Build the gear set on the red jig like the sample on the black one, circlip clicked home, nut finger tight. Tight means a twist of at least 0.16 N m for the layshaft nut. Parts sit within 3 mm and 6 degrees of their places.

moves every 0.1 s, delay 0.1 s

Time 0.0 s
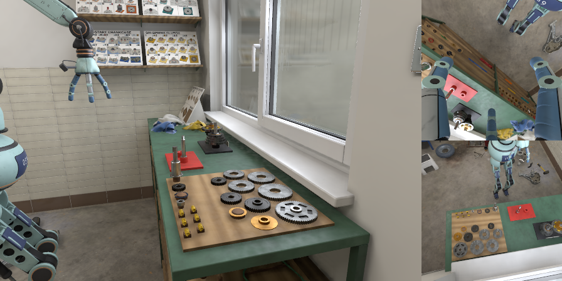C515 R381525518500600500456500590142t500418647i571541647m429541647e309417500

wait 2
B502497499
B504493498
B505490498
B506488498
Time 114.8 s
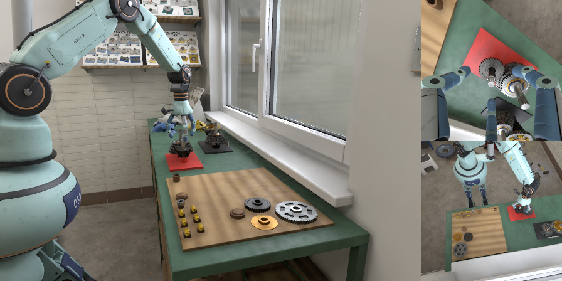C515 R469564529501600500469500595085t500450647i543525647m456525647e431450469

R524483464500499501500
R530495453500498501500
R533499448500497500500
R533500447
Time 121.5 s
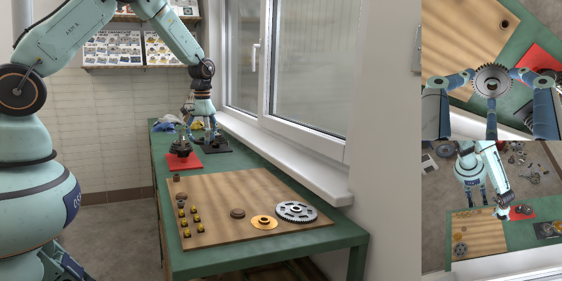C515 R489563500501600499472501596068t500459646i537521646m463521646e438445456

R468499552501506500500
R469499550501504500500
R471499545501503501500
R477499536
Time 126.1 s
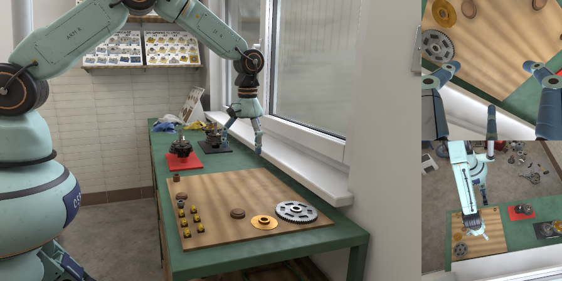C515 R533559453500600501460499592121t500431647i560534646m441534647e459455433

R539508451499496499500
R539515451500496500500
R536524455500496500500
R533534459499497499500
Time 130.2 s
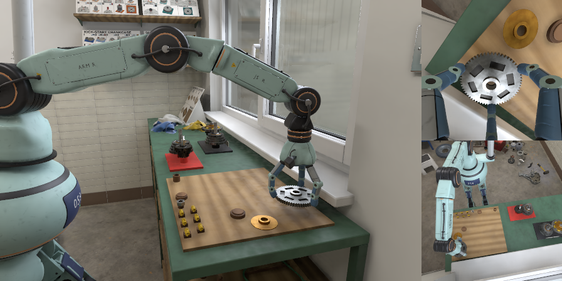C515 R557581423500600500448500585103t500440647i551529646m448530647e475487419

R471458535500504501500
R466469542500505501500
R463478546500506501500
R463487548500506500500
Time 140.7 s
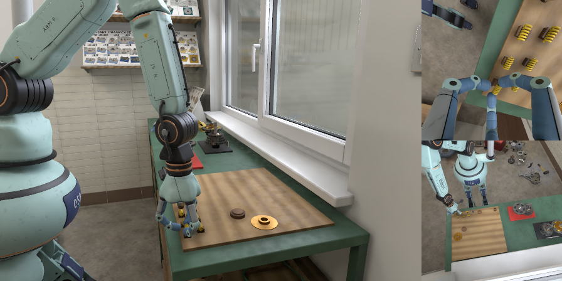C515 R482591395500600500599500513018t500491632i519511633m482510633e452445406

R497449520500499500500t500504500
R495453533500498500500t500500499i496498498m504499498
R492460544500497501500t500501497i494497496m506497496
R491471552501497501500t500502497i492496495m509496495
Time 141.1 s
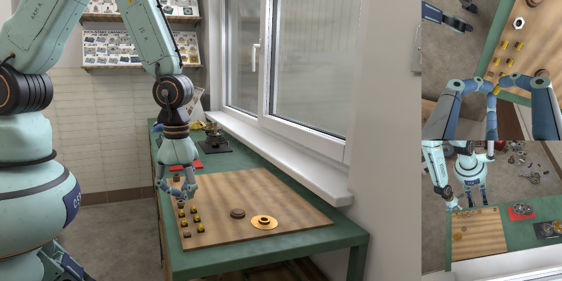C515 R480571406501600500599499515015t500494632i519510633m482510633e435431415

R491480557501497500500
R491488561501497500500i492497496
R490494563501497501500m508498496
R490499563501497501500
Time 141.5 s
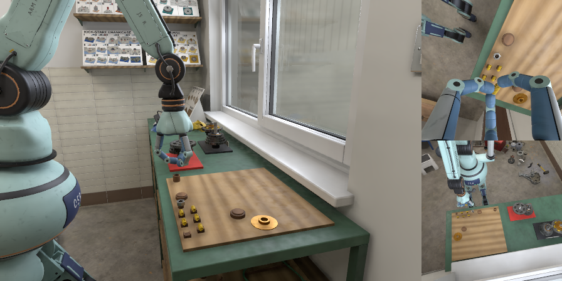C515 R476562431501600499598499519013t500496629i519508632m483507632e427427424

R490500562501497501500
R490501564501497500500
R490501564501497500500
R490501564501497501500
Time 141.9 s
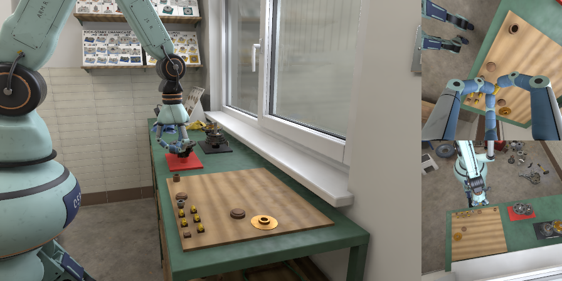C515 R471562458501600499597500524013t500496629i519508632m483507632e427428435

R490501564501497501500m508499496
R490501564502497500500
R490501563502497500500
R490501564501497501500
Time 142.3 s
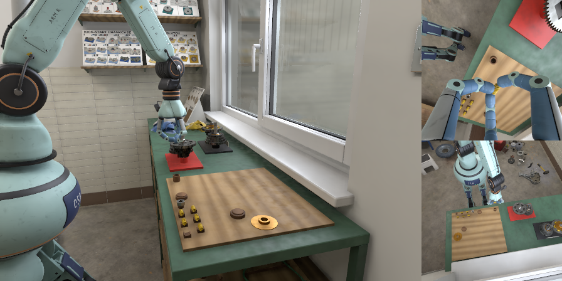C515 R466562485501600499596500528013t500496629i519508632m483507632e427433447

R490501564501497501500
R490501563501498500500
R490502561501498500500
R491507551
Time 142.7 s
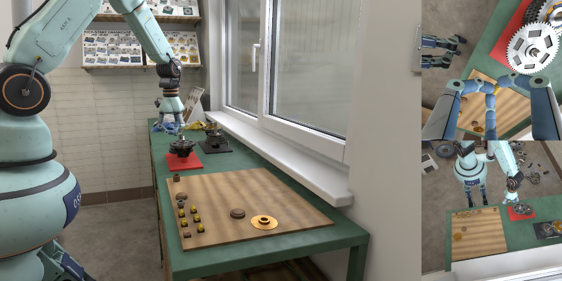C515 R461562509500600499595500531013t500496629i519508632m483507632e426438458

R494513538
R497520521
R499522507501499500500
R500514501501497500500
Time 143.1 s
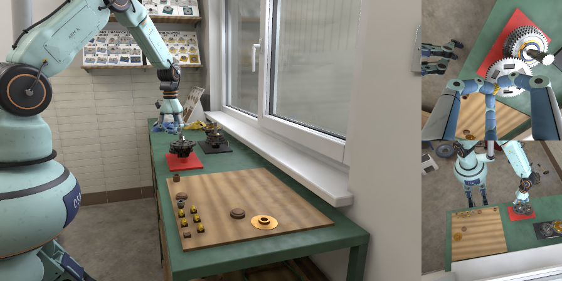C515 R458569526500600499595500532013t500496629i519508632m483507632e428448470

R500505500501495500500
R500501500501496500500
hold
hold
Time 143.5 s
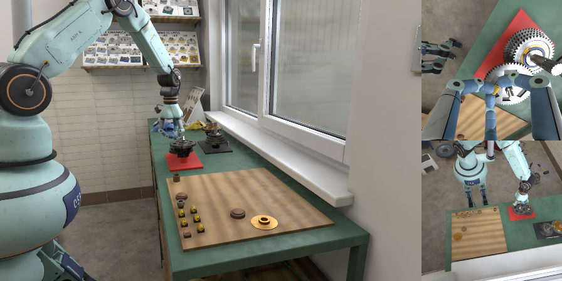C515 R458571527500600500593500537013t500496629i519508632m483507632e428449470

R500505499500503500500
R500510499500506500500
R500511500
R500510500
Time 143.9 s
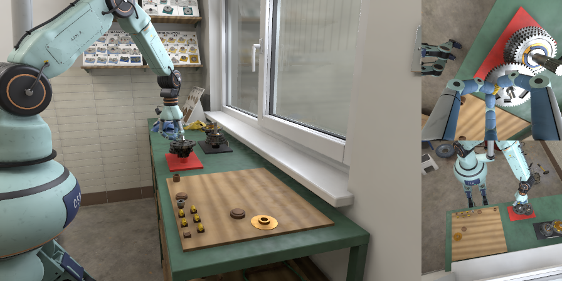C515 R458574526500600500595500533013t500496629i519508632m483507632e429450471

R500507500
R500504500
hold
hold
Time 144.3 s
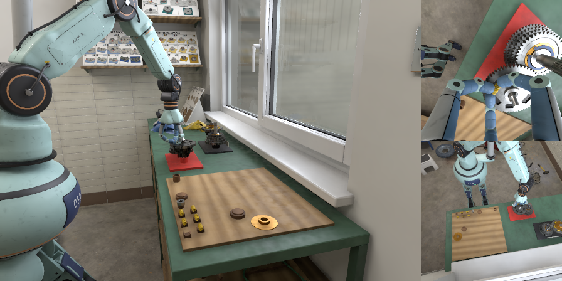C515 R458577526500600500595500532013t500496629i519508632m483507632e429452472

hold
Ri496499498m504500498
R500501500i499500500m501500500
Rt500498500i502501500m498501500
Rt500495500i504502500m496502500
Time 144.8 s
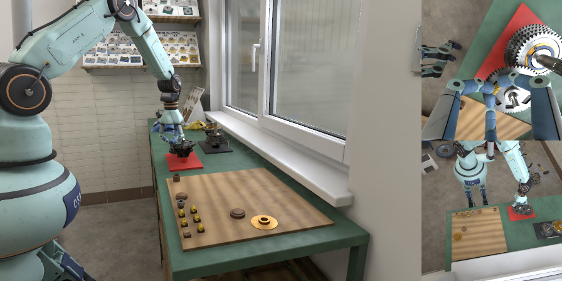C515 R458577526500600500595500532013t500496629i519508632m482507632e429452472

Rt500482501i509506500m491506500
Rt500481502i510508501m491507500
R500499500t500485503m495506501
R500497500i505506502
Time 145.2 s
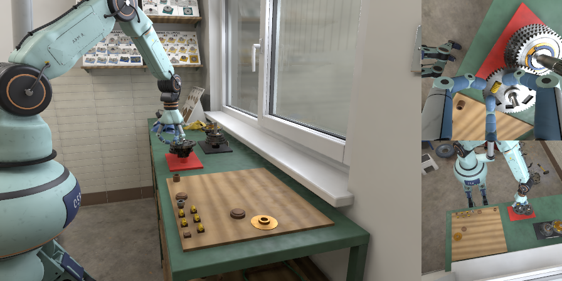C515 R458577526500600500595500532040t500477631i528515633m474513632e429452472

R500489500i502503501m502500500
R500480499i497499500m504499500
R501471495i493496499
R502469489499501500500i493496499m502499500
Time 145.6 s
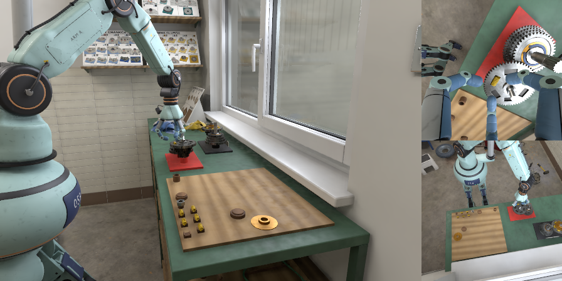C515 R458569525500600501595500532040t500474633i527516633m477514632e427447469

R506480473
R510492456500501500500
R513498445
R514500439500502500500
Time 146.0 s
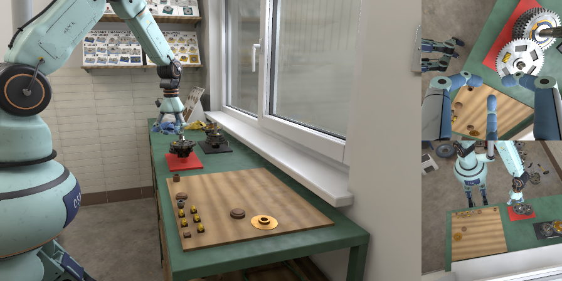C515 R463563509500600501595500531036t500474633i523513633m477513632e427438457

R515500437499502500500
R515500438499502500500
R514500438499502500500
R514500438499502500500
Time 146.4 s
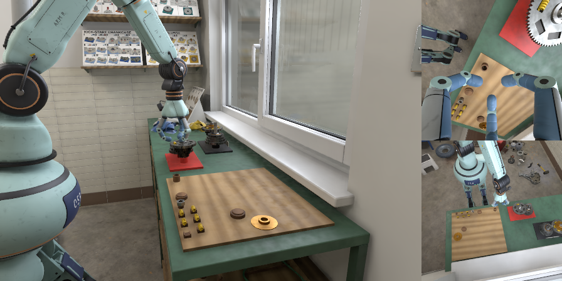C515 R469563485500600501596500528036t500474633i523513633m477513632e428434447

R514500438499502500500
R514500438499502500500
R515500438499502500500
R515501438499502500500
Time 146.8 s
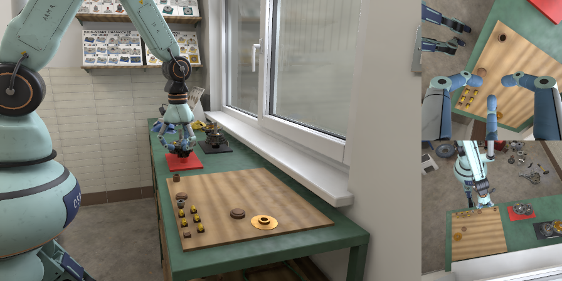C515 R476563454500600501597500525036t500474633i523513633m477513632e430429432

R515501438499502500500
R515502439498502499500
R515507439498502499500
R515512440499502500500
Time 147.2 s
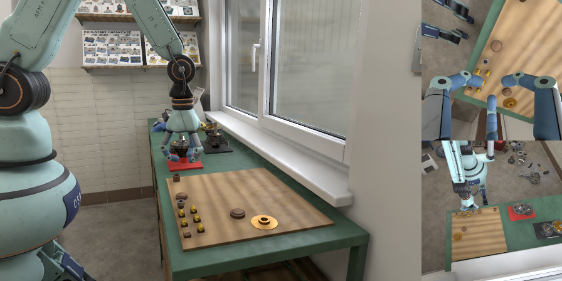C515 R483564427500600501598500522036t500474633i523513633m477513632e434430421

R514521443499502500500
R513530446499502500500
R511540458499502500500
R508547470
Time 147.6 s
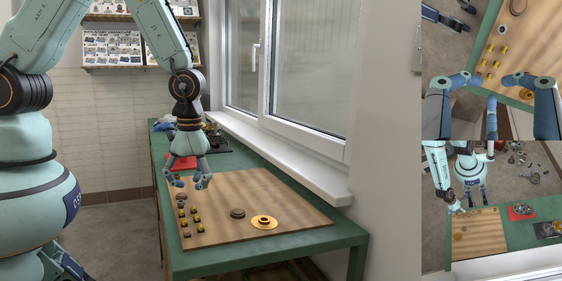C515 R488574407499600501598500519036t500474633i523513633m477513632e442435414

R505542483499501499500
R502530494499501499500
R500516498499503499500
R500505500499505500500
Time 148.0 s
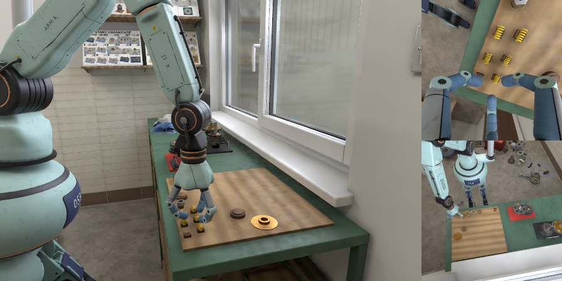C515 R490590400500600500599500517036t500474633i523513633m477513632e455448408

R500500500500504500500
hold
hold
hold
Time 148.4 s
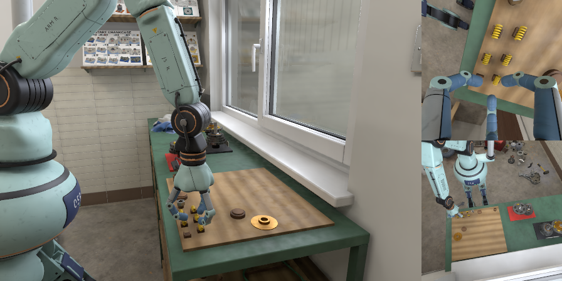C515 R490590400500600500599500513036t500474633i523513633m477513632e455448408

R501509501500501500500
R501517501
R501517500500501500500
R501511500
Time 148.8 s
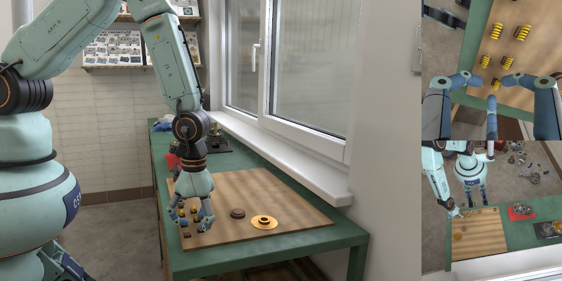C515 R490596400500600500599500512036t500474633i523513633m477513632e458452408

R500506500
hold
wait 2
Rt500504500i496497500m504498500
R500501500
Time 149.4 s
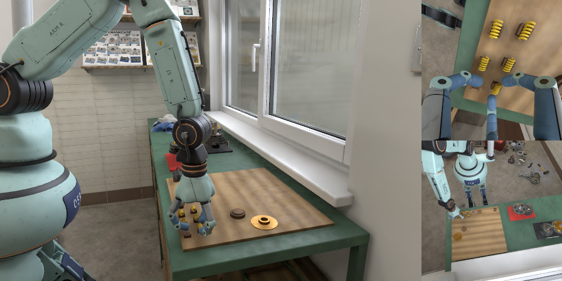C515 R490597400500600500599500512036t500474633i523513633m477513632e459453408

Ri496497500m504498500
Rt500503500i495498500m504498500
Rt500503500i495498500m504497500
Rt500503500i499500500m499500500
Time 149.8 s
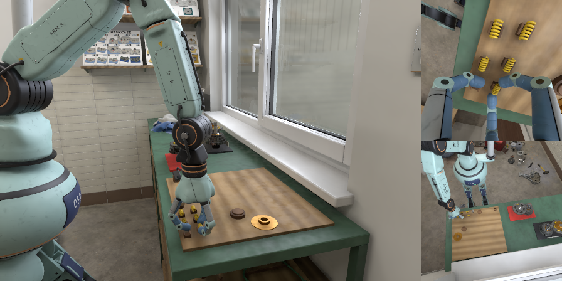C515 R490597400500600500599500512026t500479633i518510633m482511633e459453408

Rt500504500m500501500
Rt500504499
Rt500504499
Rt500504500
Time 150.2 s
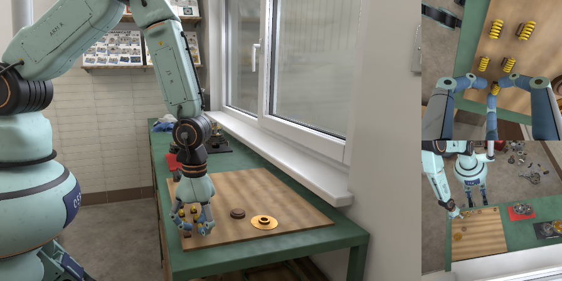C515 R490597400500600500599500512024t500484632i518510633m481511633e459453408

R500497500t500503500i500500499
R499491500t500503500
R499479501t500504500
R500466503500498500500
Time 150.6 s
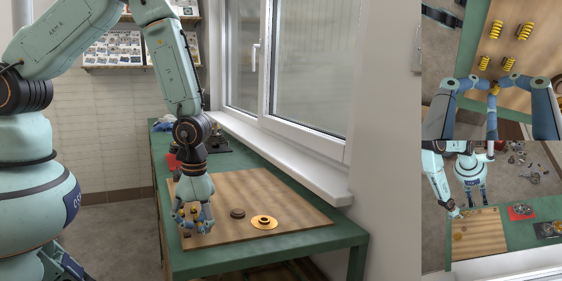C515 R490595400500600500599500512021t500488632i519510633m481511633e457450408

R499455511500490500500t500504500
R498449522500481500500t500504500
R497452536500473500500t500504500
R496461547500468501500t500502500m501499499
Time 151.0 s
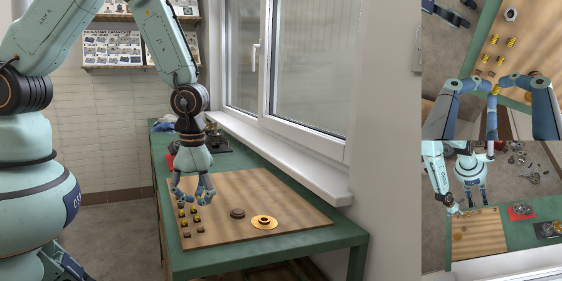C515 R490574407501600500595499531018t500493632i519510633m481511633e442435414

R496472556500465501500t500500499i497499499m504498498
R496482561500465501500t500501498i494497497m507496496
R495489564500465500500t500503497i492496496m508496496
R495495564501465500500
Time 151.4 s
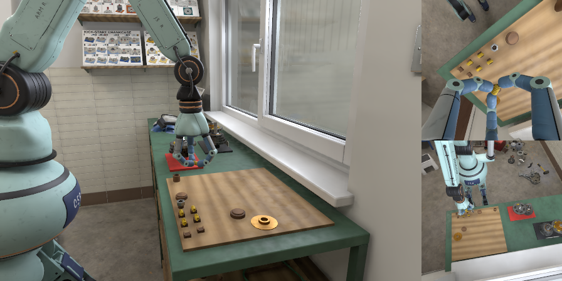C515 R487563432500600499567500575014t500494631i518509632m482509632e434431425

R495499564501465501500
R495500565501465501500t500501499m507498496
R495501565501465500500
R495501566501464500500
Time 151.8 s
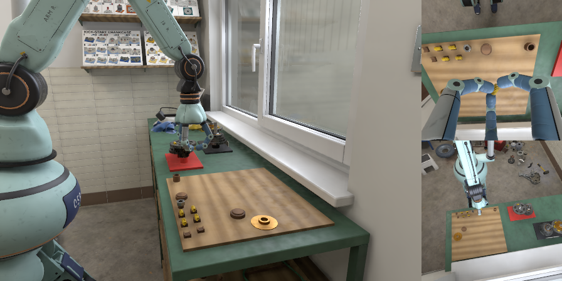C515 R484562460500600499519501598013t500495630i518508632m483508632e434433437

R495500565501465500500
R495500565501465500500
R495501564501466500500
R495501565501466500500
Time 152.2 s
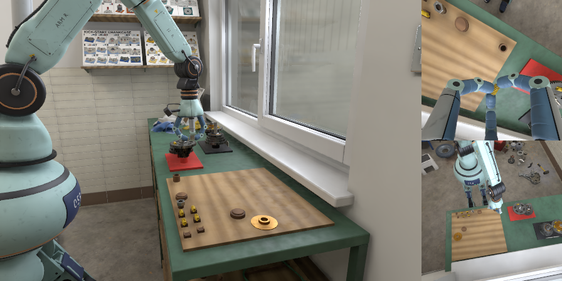C515 R481562488500600499466501594013t500495630i518508632m483508632e434439450

R495501564501467500500i493498496
R495502563501470500500
R496506552501480500500
R497512539501490500500
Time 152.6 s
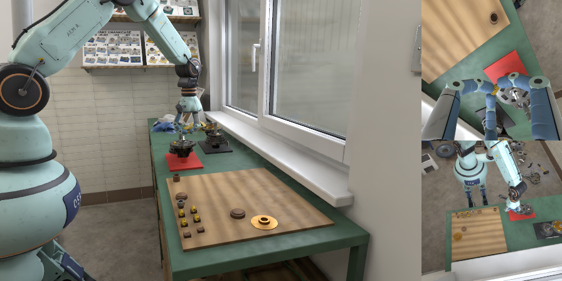C515 R478563516500600499428501569013t500495630i518508632m483508632e435448464

R498520522
R499523508501499500500
R501515501501497500500
R501505500501495500500
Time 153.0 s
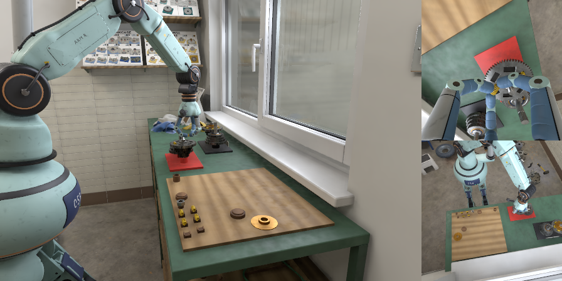C515 R477571524500600500423500564013t500495630i518508632m483508632e436454469

hold
hold
R499505499500505500500
R499510499500510500500
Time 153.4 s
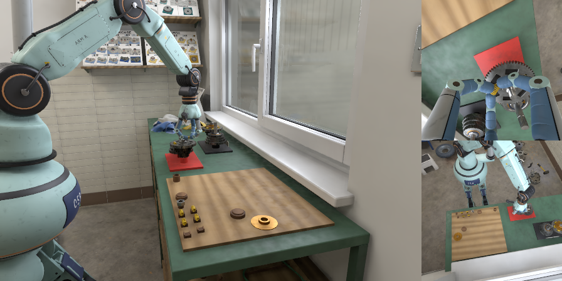C515 R477572524500600500421500562013t500495630i518508632m483508632e437455469

R499512500500508500500
R500510500
R500506500
R500503500
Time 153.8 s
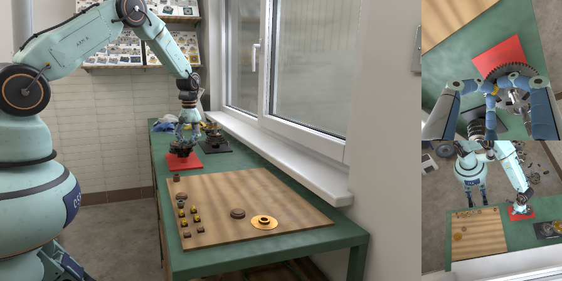C515 R477576524500600500427500568013t500495630i518508632m483508632e437457470

Ri493499497
R500501500
Rm508499496
hold
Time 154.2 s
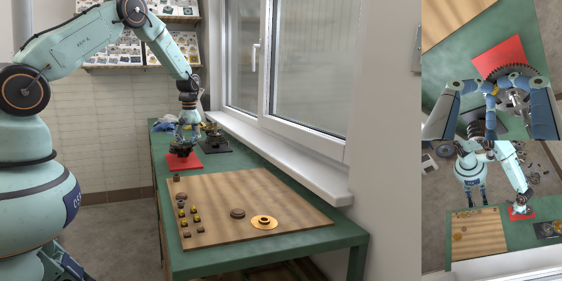C515 R477577524500600500427500568013t500495630i518508632m483508632e438457470

Rt500501500i494499497m506499497
Rt500501500i498500499m502499499
R499501500t500499500i501501500m499500500
Rt500496500i503502500m497502500
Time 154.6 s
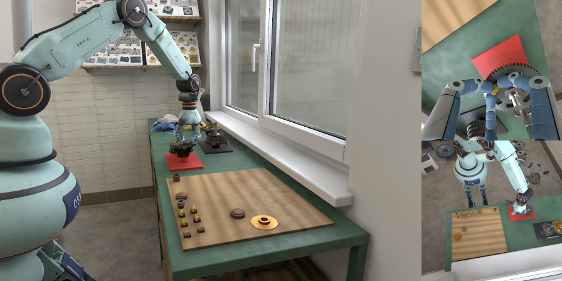C515 R477577524500600500427500568013t500495630i518509632m482508632e438457470

Rt500494500i504502500m495503500
Rt500481502i510507500m490508500
Rt500483503i508506501m494505501
R500499499t500487502i507506501m498503501
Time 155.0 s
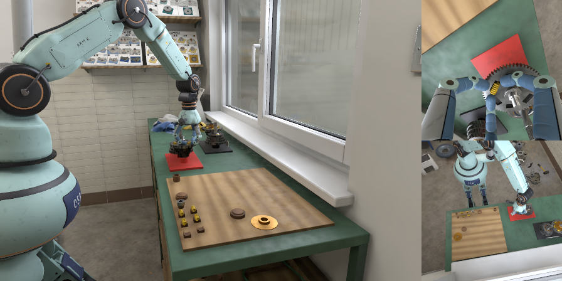C515 R477577524500600500427500568037t500479632i526514632m475514632e438457470

R500497499t500495500i504504501
R500489500i502502501m502500500
R500480500i498498500m503499500
R500472496i494496500
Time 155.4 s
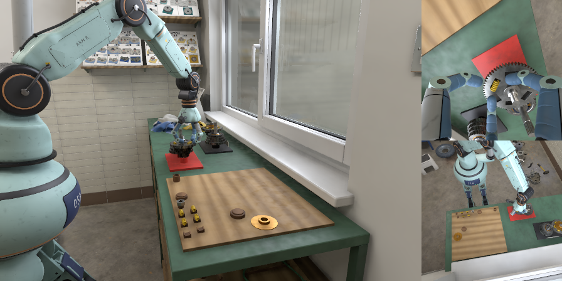C515 R477572524500600500427500568042t500474632i529517633m476514633e436454469

R500469488500502500500i494496500
R500478471500508500500
R500492454499515501500
R501498442499524501500
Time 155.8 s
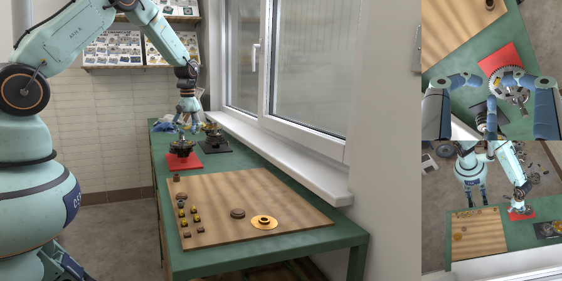C515 R477563512500600500435500576036t500474632i523513633m478513633e434445460

R500500437500532500500
R499500435500535500500
R499500435499535500500
R500500436499535501500
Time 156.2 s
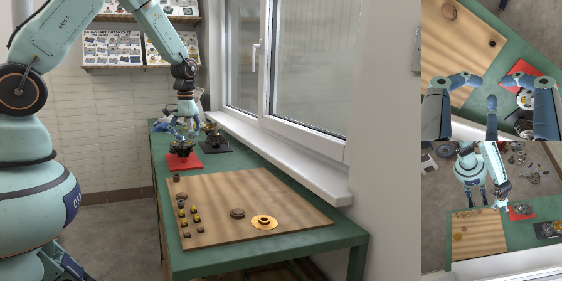C515 R478563484500600501480499598036t500474632i523513633m478513633e433436446

R500500435499535501500
R500500437499534500500
R500500436499535500500
R500501437499535500500
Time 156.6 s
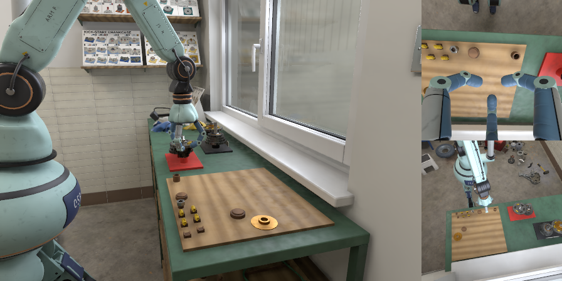C515 R478563459500600501527499596036t500474632i523513633m478513633e431431436

R500503436499535500500
R500507436499535501500
R501512437499535501500
R501520441499534500500
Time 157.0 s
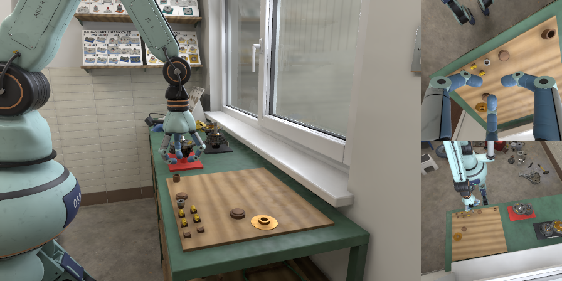C515 R479565431500600501572499569036t500474632i523513633m478513633e431429424

R501529445499534500500
R501541456499531500500
R501547469499524500500
R501542483499515500500
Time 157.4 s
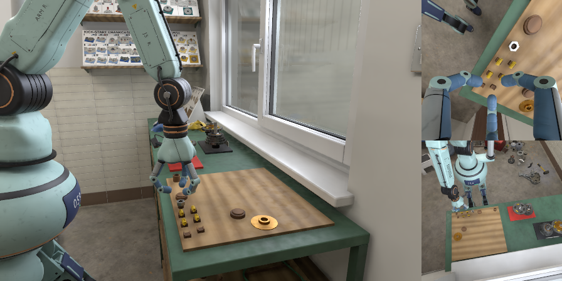C515 R479580410500600501596500527036t500474632i523513633m478513633e442435415

R501530493499507499500
R500516498499504499500
R500505500499505500500
hold
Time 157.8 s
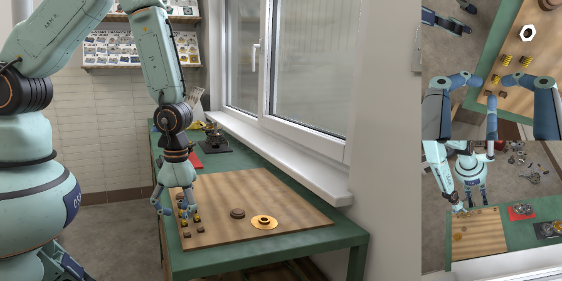C515 R479590407500600500599500513036t500474632i523513633m478513633e452445412

R500500501500501500500
hold
hold
R500509500500503500500
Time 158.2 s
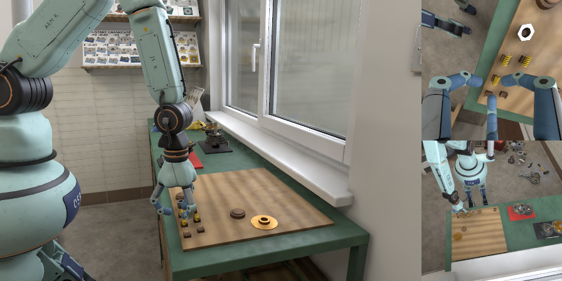C515 R479590407500600500599500513036t500474632i523513633m478513633e452445412

R500517500500505500500
R501516500
R501511500500501500500
R500506500
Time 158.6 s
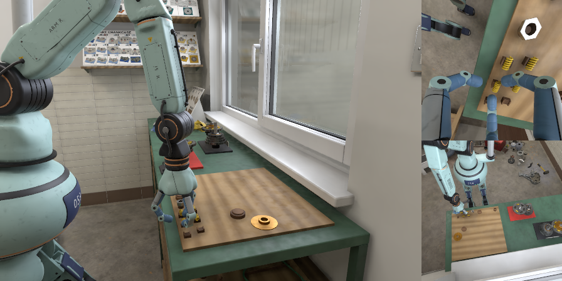C515 R479596407500600500600500508036t500474632i523513633m478513633e456449412

hold
hold
R500500500t500503501i495497500m504497500
R500501500
Rt500503500i495497500m504497500
